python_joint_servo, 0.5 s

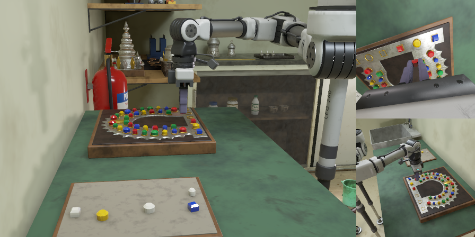R joints 103 96 -86 125 98 -90 29, 542 -253 98, 1 0 -100, 13 99 0, 15. Torso joints 595. Base. Camera 743 753 364, -17 -94 -28, -98 18 1
arm.servo_j([1.798, 1.679, -1.496, 2.178, 1.702, -1.563, 0.511])
arm.gripper.move(0.015)
torso.move(0.595)
base.move(0.000, 0.000, 0.000)

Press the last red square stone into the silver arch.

arm.servo_j([1.951, 1.642, -1.524, 2.056, 1.650, -1.581, 0.171])
arm.gripper.move(0.000)
